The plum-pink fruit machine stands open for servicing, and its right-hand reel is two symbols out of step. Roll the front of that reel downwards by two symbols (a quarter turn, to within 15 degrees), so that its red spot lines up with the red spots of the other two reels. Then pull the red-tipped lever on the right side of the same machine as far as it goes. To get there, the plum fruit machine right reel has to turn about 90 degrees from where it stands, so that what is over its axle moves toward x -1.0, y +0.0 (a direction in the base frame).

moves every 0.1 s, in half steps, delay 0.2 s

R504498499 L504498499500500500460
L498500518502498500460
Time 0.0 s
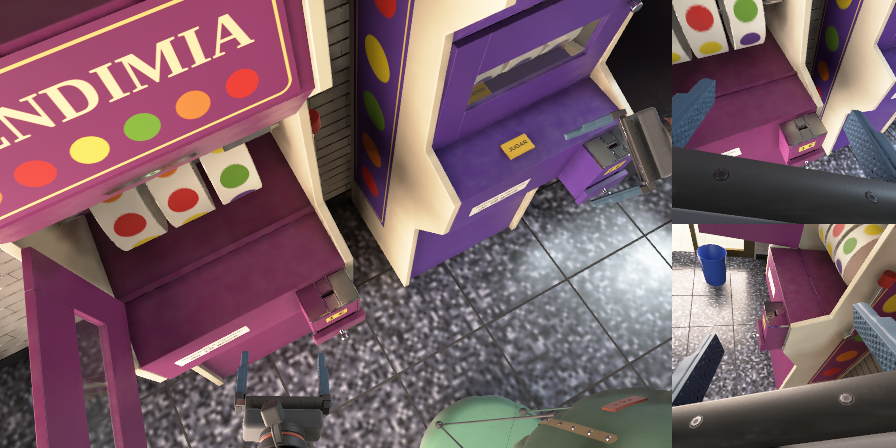C567 R593695356410540481465462586110e726763389 L469711282492542590598519500110e453798177

L488504547502496498460
L476510576504496497460
L469514601507494495460
L465518615509492493460
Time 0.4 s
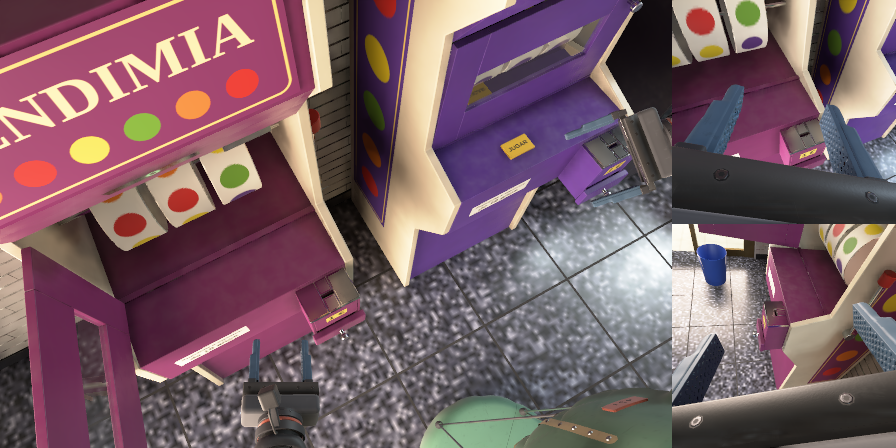C567 R593695356411540481465462586110e726763389 L467713290490542590598518502056e452797177

L463518616509490493474
L465516613509490495500e477484554
L465516613509492495500e481496570
L465516613509492495500e487508583
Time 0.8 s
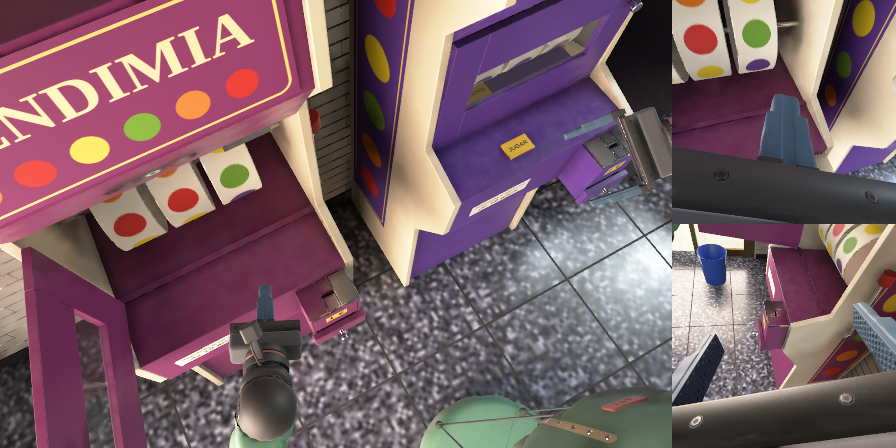C567 R592695356411540481465462586110e726763389 L458717315487537592599513509000e447791182

L465518615509492495500
L465518615511492495500
L463518612511490495500
L463518614509490493500
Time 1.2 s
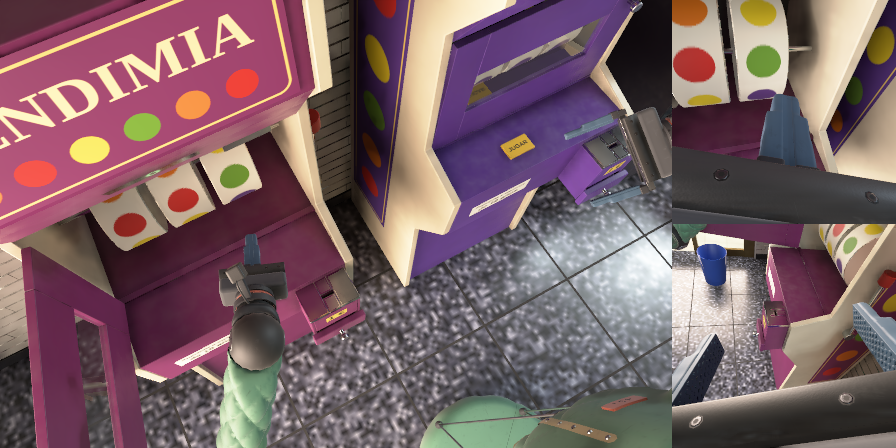C567 R593695356411540481465462586110e726762389 L449722340483533593598508515000e444791199

L465518615509492493500
L468518605509492495500
L470518593506494497500
R502496496 L477514572
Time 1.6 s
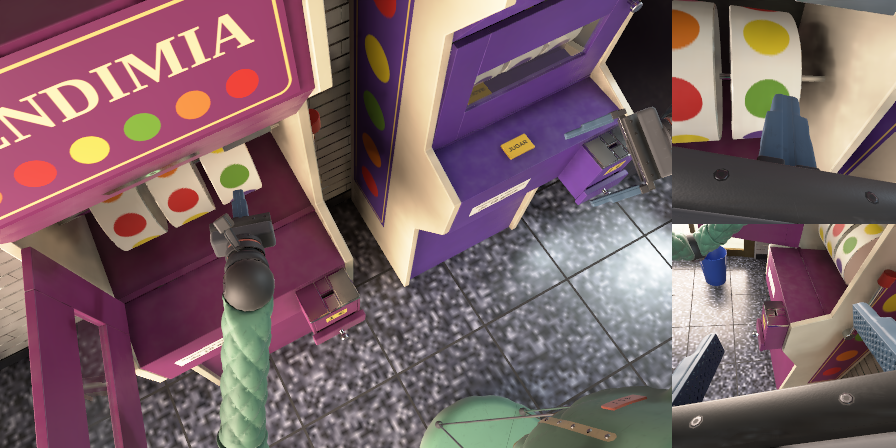C567 R593695356411540481465462586110e726762389 L440727366478528594598502522000e447798221

L483510552502498500500
L490506531
L495500511
hold
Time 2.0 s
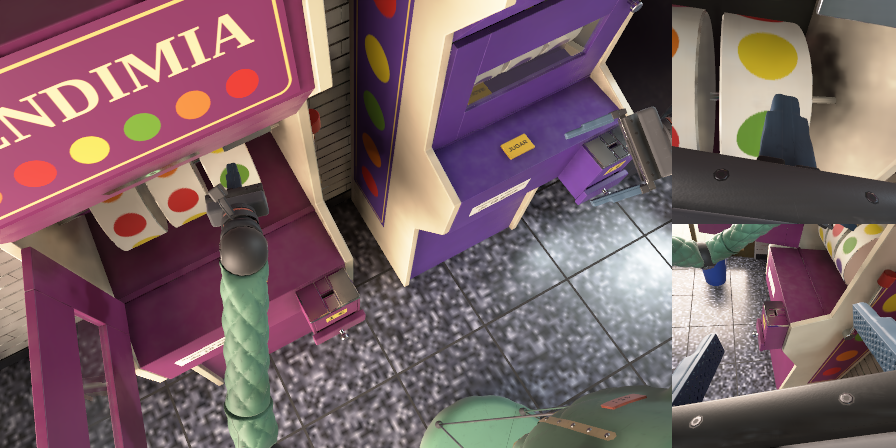C567 R593695356411540481465462586110e726762389 L435731381476526594597500524000e450800235

hold
hold
L502498498
hold
L502496496
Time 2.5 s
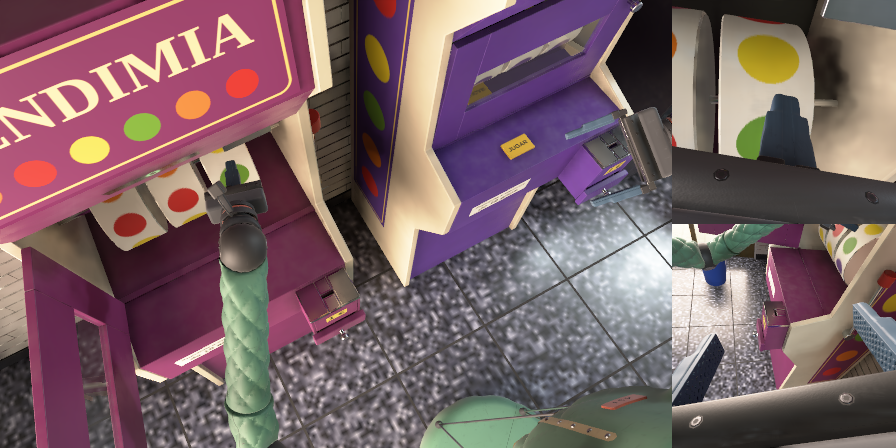C567 R593695356411540481465462586110e726762389 L435731382476526594597501524000e450800236

L503494494
hold
hold
hold
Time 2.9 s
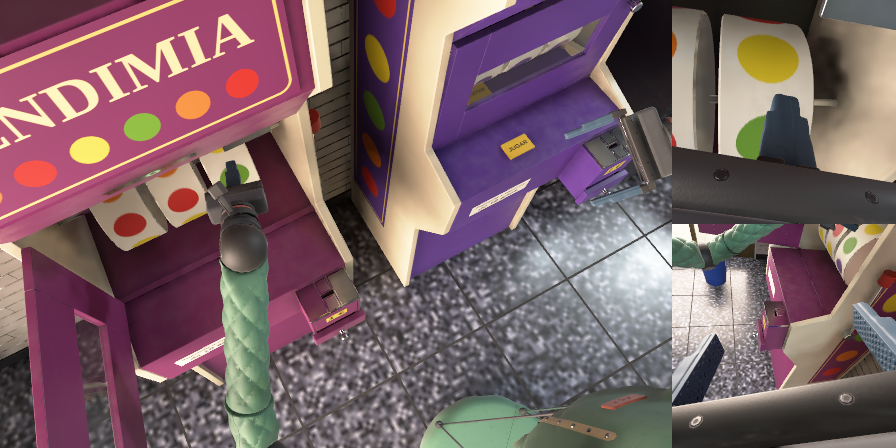C567 R593695356411540481465462586110e726762389 L435731382476526594597500524000e450800236

L498510512
L495524524
L491526523
L490518517
L493510511
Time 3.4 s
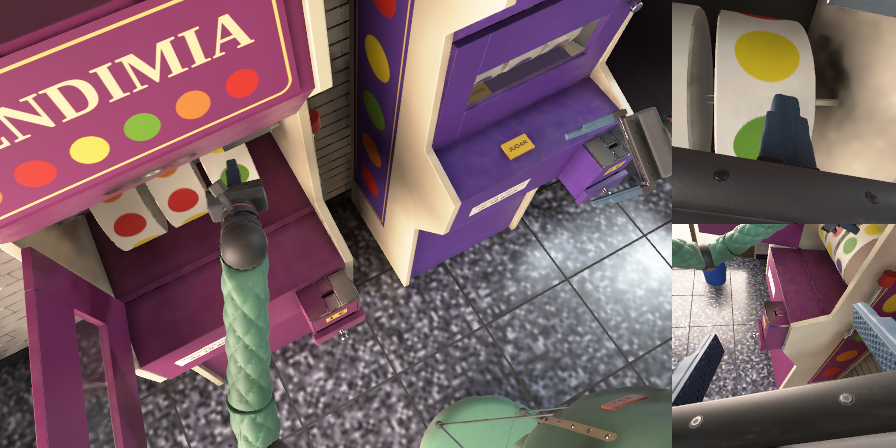C567 R593695356411540481465462586110e726762389 L434734385476526594597500524000e451801238

L497506506
L502508498
L505518491
L510534483
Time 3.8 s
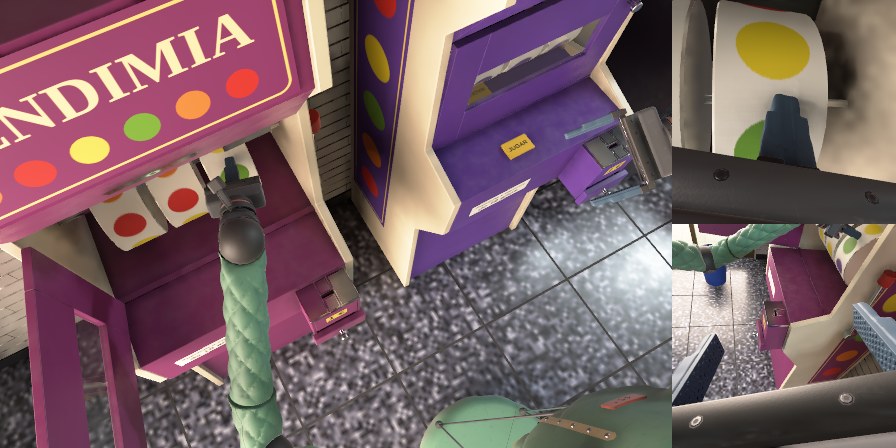C567 R593695356411540481465462586110e726762389 L433737388476526594597501524000e452802239

L511550479
L511570479
L508584481
L505588489
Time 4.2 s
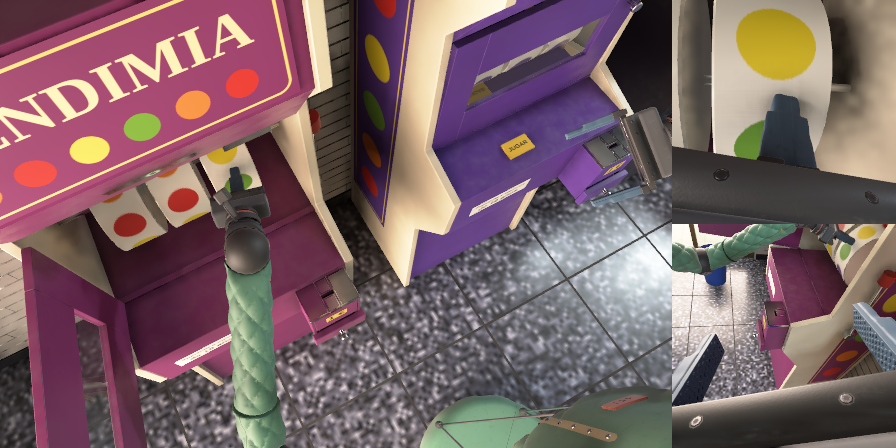C567 R593695356410540481465462586110e726762389 L435744384476526594597501525000e454806233

L500580500
L495578511
L489570521
L487558525
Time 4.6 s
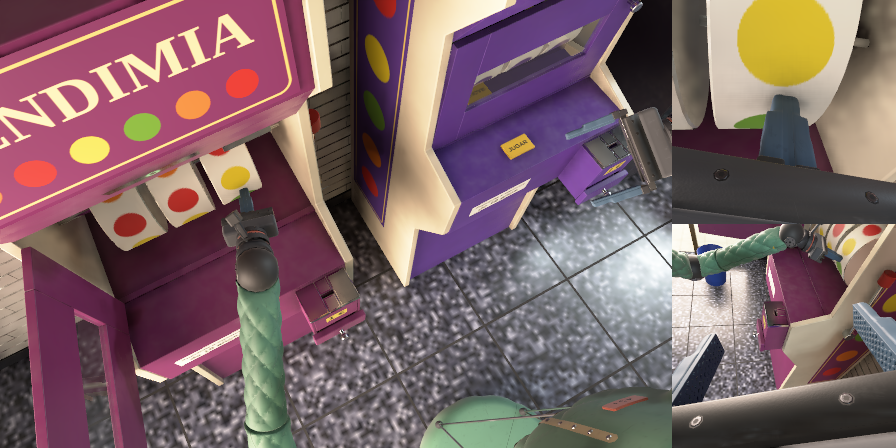C567 R593695356410540481465462586110e726762389 L436762381476526594597501524000e460815224

L485544526
L487528523
L490514517
L493500509
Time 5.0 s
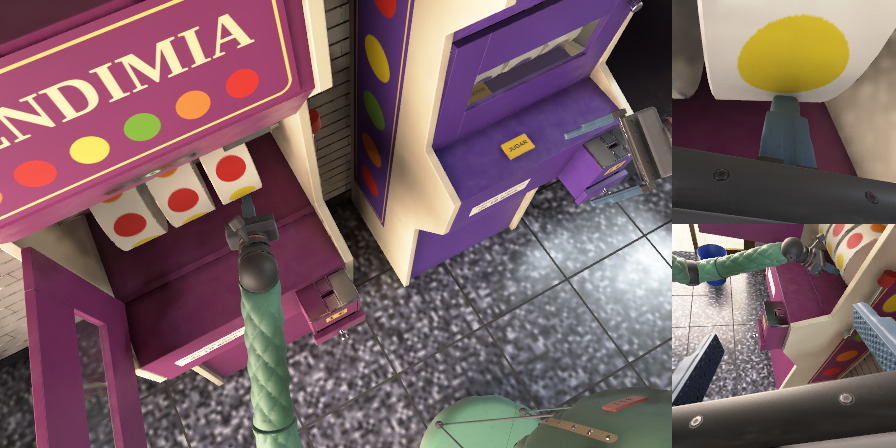C567 R593695356411540481465462586110e726762389 L434777386477526594597500524000e464820223

hold
hold
hold
L498490502
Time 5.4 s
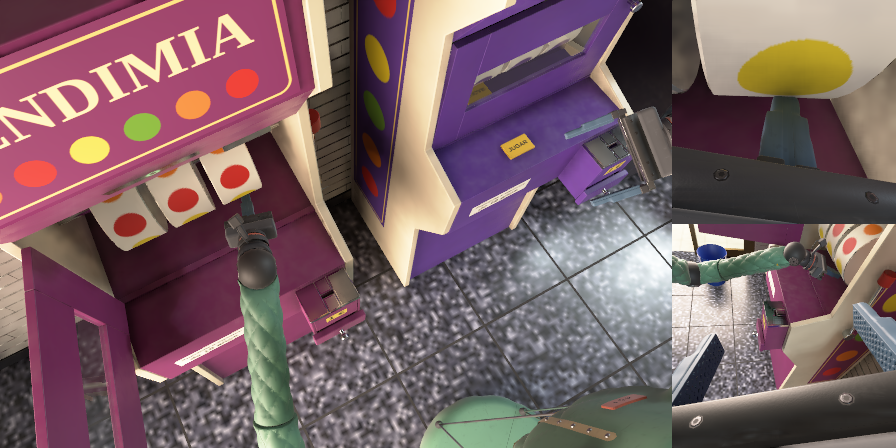C567 R593695356411540481465462586110e726762389 L433780388477527593597500524000e464820224

R498500502498502500474 L500492500502500500540
R476504513492508499500 L505498489502500500540
R453510524482516500500 L511504473502498500540
R433514534470528498500 L516502458502500500540
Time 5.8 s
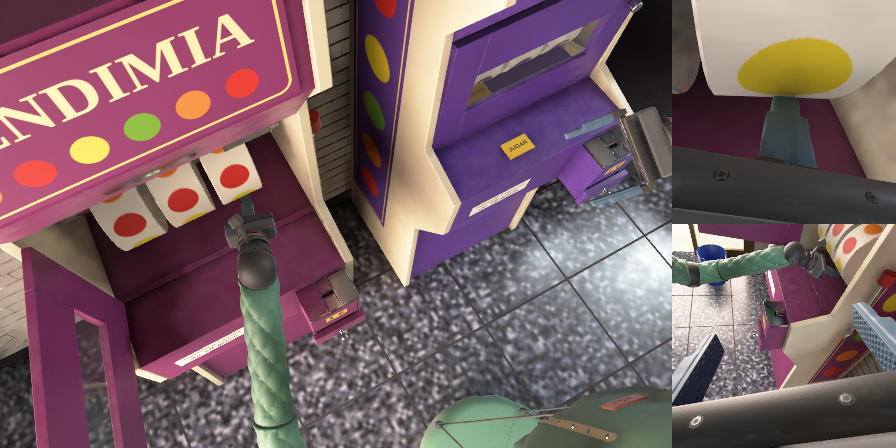C567 R593695357410540481465463586110e726762389 L433780388477527594597500524000e464820224

R426514539462536497500 L519496446502500500540
R424514541456540498500 L521488434500500500523
R424518543456542498500 L517482428500500500500
R428518541458540497500 L511476429
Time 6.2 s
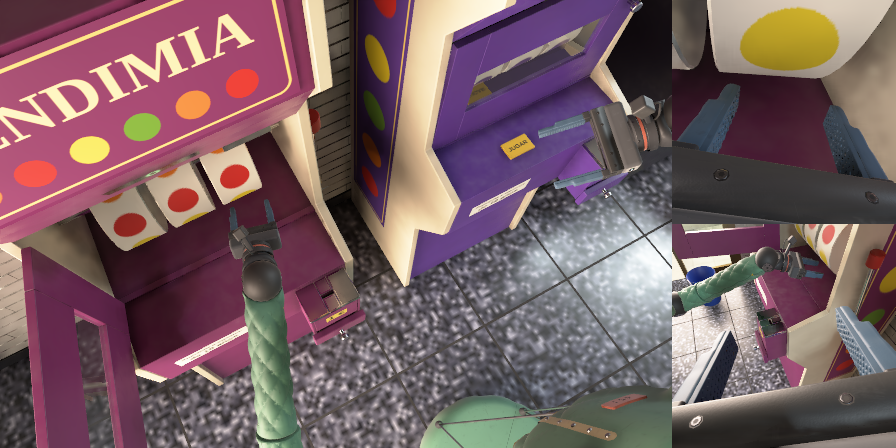C567 R579698364408539490482483597084e718762393 L436780380477526594597500524080e466822216

R428518543456540496500 L505474430e487482442
R428520545456542498500 L500474439e484478450
R428522545456542498500 L494474449
R430522543458542497500 L495480463
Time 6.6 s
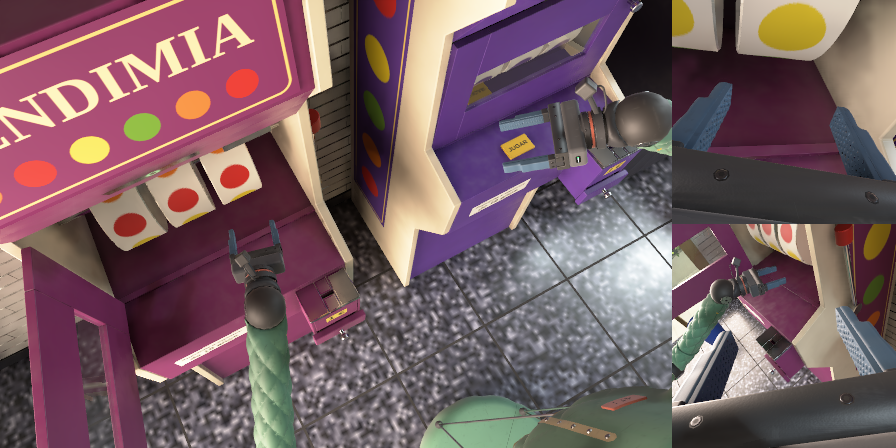C567 R562703374408540505512516598084e704762397 L438776364476526594597500524084e465820202

R432522542458540497500 L499482476
R432522542456540498500 L502490486
R432522542456542498500
R432522540458542497500
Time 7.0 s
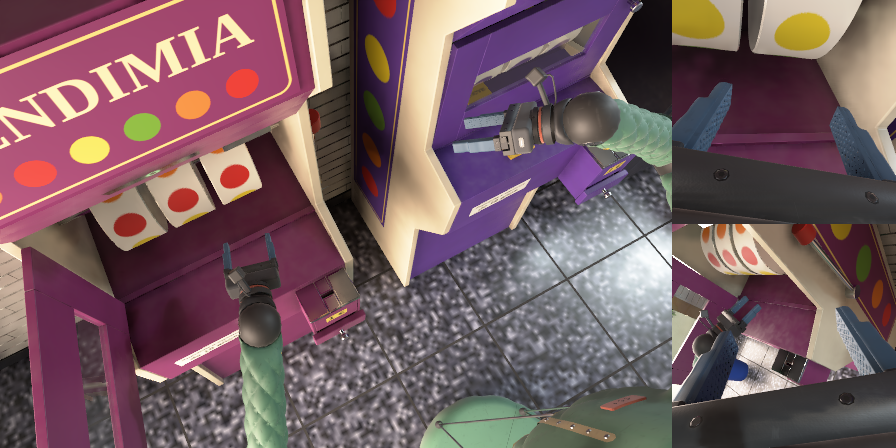C567 R546708384413546518541546579084e686763401 L437772356477526594597500524084e463817193

R432524540458542497500 L504494499
R433526538456540498500
R433524536456540498500
R433526536456542496500
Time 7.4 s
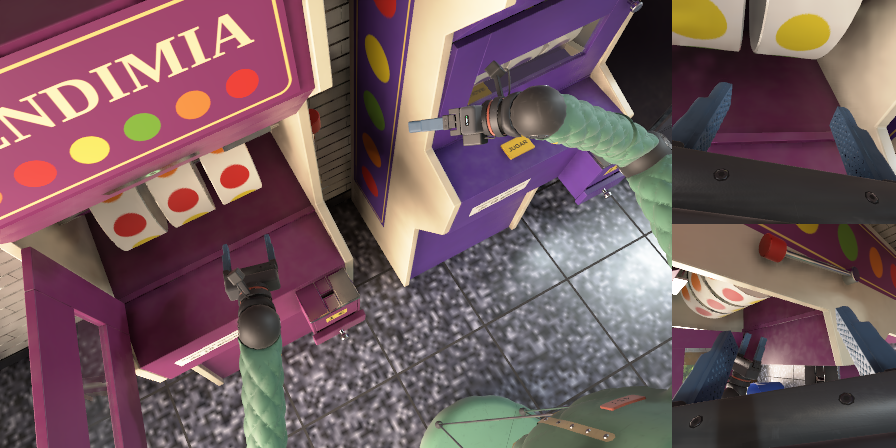C567 R529714393421556527561566544084e666764401 L437772355476526594597500524084e462816193

R433526536458540497500
R433528536458540499500
R435530532458540499500
R436532530456540496500
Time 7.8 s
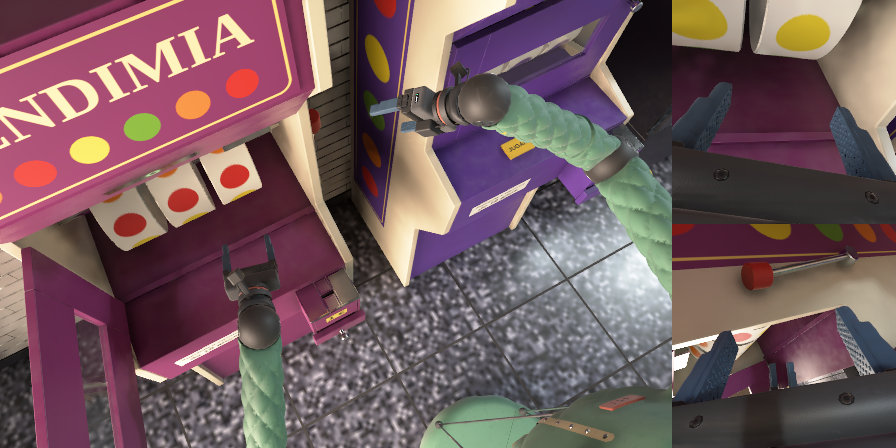C567 R513721401431567528570572499084e646765399 L437772355477526594597500524084e462816193

R434532530456540496500
R432532528458542497500
R434534526458540499500
R439534522460538499500
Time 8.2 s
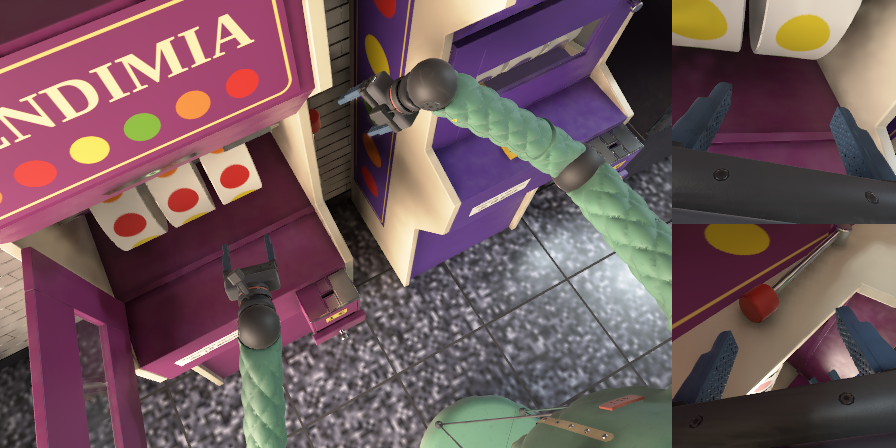C567 R498728409441577523564562456084e628765394 L437772355476526594597500524084e462817193

R447532519466532498500
R454530514478522499500
R456532513488514500500
R463530509e459502477
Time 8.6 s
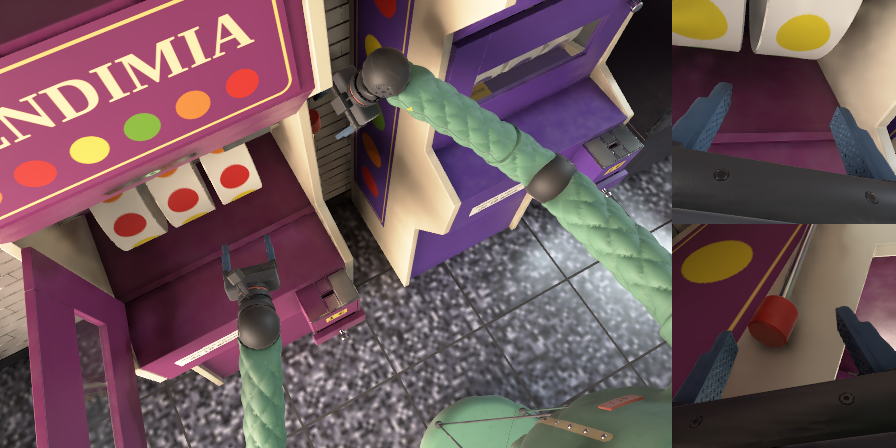C567 R483737414449585514548542423084e612765388 L437772355477526594597500524084e462817193

R471528506
R482520502
R492512501500500500500
R500504500
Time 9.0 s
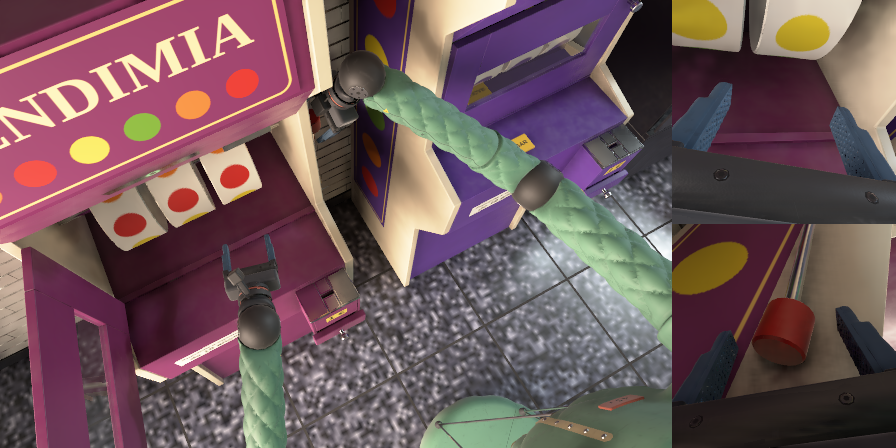C567 R474744416449585512544538418084e605766384 L437772355477526594597500524084e463816193

hold
hold
hold
hold
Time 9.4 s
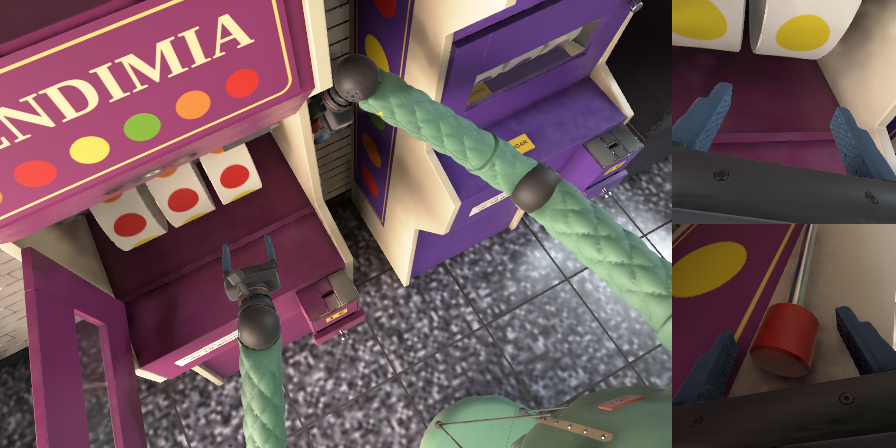C567 R472746416450585512544537418084e604766383 L437772355477526594597500524084e463816193

hold
R506494497
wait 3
R507496495500500502476
R510498487
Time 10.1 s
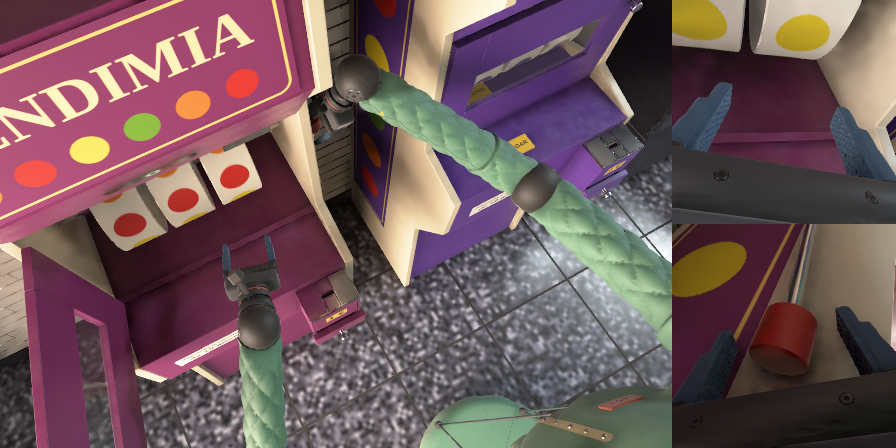C567 R473746416450585512544538418084e605766383 L437772355477526594597500524084e463816193

R518500472504500502500
R526504455506500503500
R536512438506500503500
R542518425506500503500
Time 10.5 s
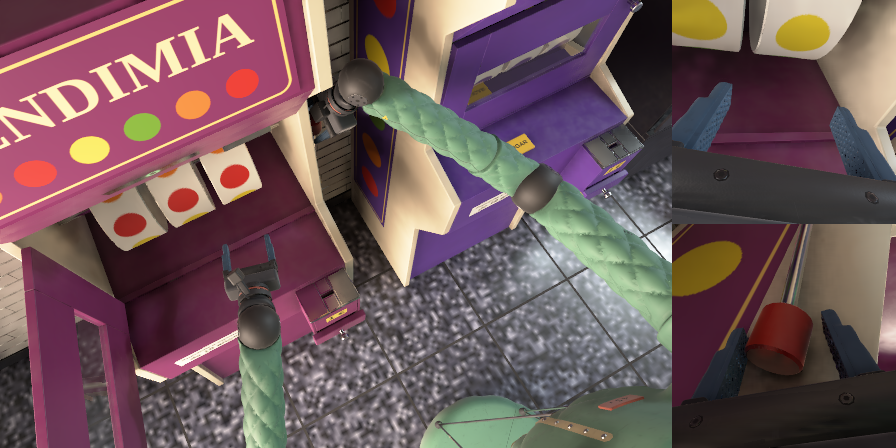C567 R474746413448585513543539419060e607769383 L437772355477526594597500524084e463816193

R545526419508500503500
R545536417508498503500
R543546419508498503500
R543552419508500503500e531570478
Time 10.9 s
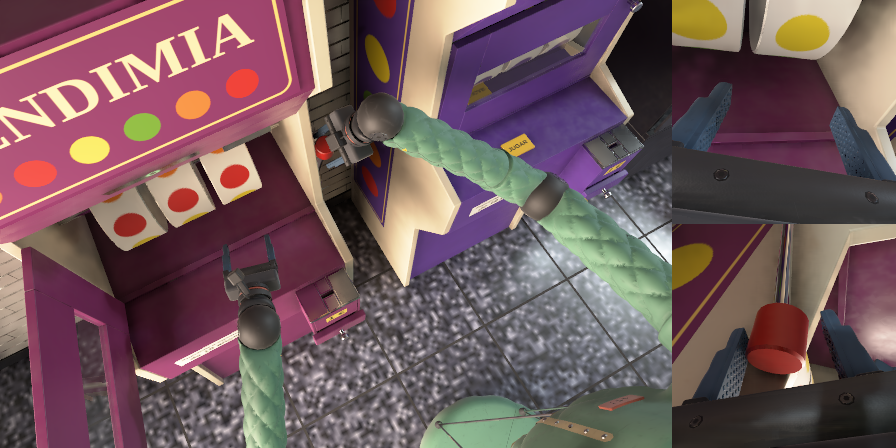C567 R483750398446582519541545421060e614779383 L437772355477526594597500524084e463816193

R542556423508500503500e531568476
R540562424508498503500e537566477
R537566432507498505500e539560477
R534568438505500505500
